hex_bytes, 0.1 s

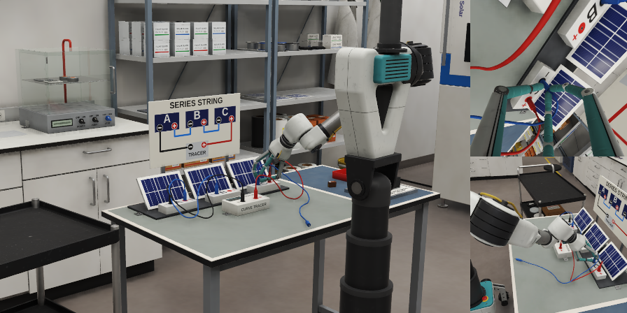R 96 615 2446, -45 73 51, -56 -67 48, 11, tips 0 -18 199, 8 5 198, -7 3 199. Base. Camera 687, 0 22 98, 100 -1 0

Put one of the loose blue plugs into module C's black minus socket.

8018007FA800800800F10800800800800800800800800800800800800
